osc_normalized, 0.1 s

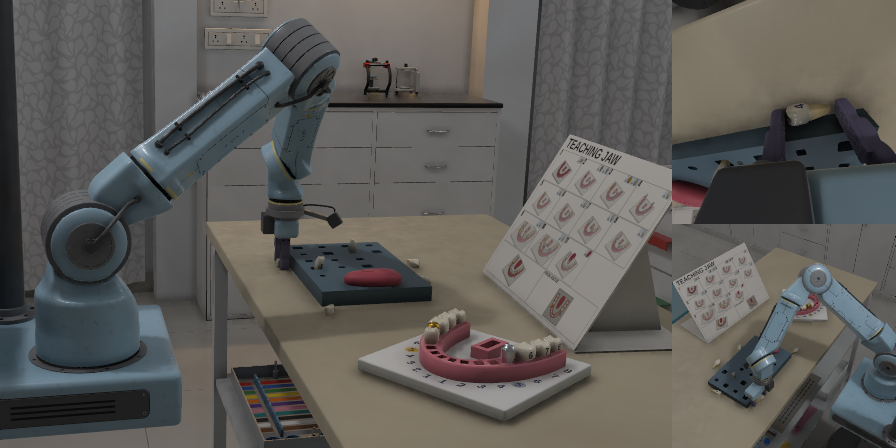R 419 318 13, 0 1 -100, 4 100 1, 51. Base. Camera 41 -1372 494, 26 94 -23, 96 -26 3

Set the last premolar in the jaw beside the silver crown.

[-0.002, 0.001, 0.000, 0.000, 0.000, 0.000, -0.10, 0.000, 0.000, 0.000]
